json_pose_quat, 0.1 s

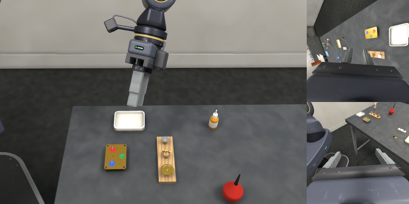R 468 -28 159, -22 80 -55, 96 29 4, 110. L 431 485 169, 41 -54 -74, -43 60 -68, 32. Camera 833 235 667, -55 41 -73, 58 82 2
{"right": {"position": [0.468, -0.028, 0.159], "rotation": [0.369, -0.518, -0.713, -0.295], "gripper": 0.110}, "left": {"position": [0.431, 0.485, 0.169], "rotation": [0.119, -0.289, 0.886, -0.342], "gripper": 0.032}}

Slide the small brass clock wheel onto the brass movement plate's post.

{"right": {"rotation": [0.370, -0.518, -0.713, -0.296]}, "left": {"position": [0.443, 0.488, 0.161], "rotation": [0.126, -0.223, 0.914, -0.316]}}
